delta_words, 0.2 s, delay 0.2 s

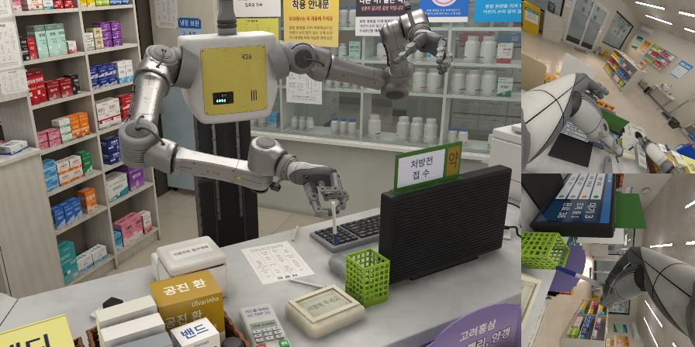R 148 488 1085, 23 54 -81, 97 -23 12, 0, tips 18 42 122, 19 60 123, 7 48 69, -11 46 62. L 420 199 1427, -60 44 -67, -76 -4 65, 104, tips 9 10 133, 25 -112 135, 7 -113 135, -11 -113 131. Camera 732, -1 34 94, 100 4 0

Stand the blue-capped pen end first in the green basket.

R right 75 down 4 near 5 tipnear 3 ccw 8 tipleft 4 open 1t501504498i501496498m500500500r500500500 L right 1 tipaway 0
